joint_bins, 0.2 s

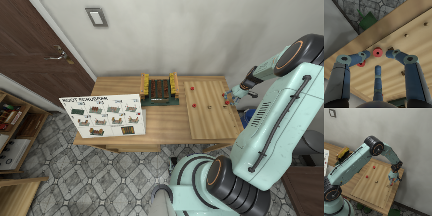R joints 32 47 90 5 38 -154, 465 -298 63, 1 0 -100, -47 88 -1, 42, tips 0 -29 147, 25 14 146, -25 15 147. Torso joints 308. Base. Head 0 62. Camera 34 210 741, 47 0 -88, 0 -100 0

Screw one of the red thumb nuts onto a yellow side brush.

128 133 126 128 125 128 76 128 128 128 128 128 128 128 128 128 128 128 128 128 128 128
